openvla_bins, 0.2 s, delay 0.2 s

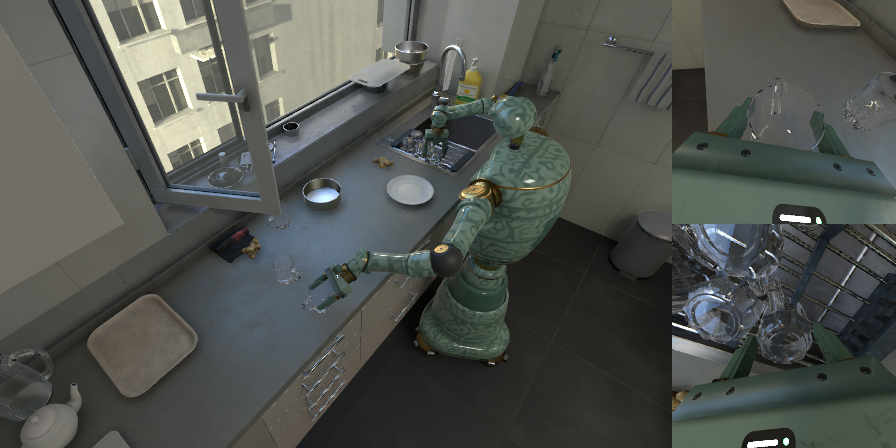R 518 -384 1936, 4 72 70, 100 2 -8, 77. L -67 252 1264, -78 61 14, -39 -64 66, 78. Base. Camera 1137, -3 -71 -71

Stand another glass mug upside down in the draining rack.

126 117 114 127 127 129 233 128 111 113 129 128 128 157 128 128 128
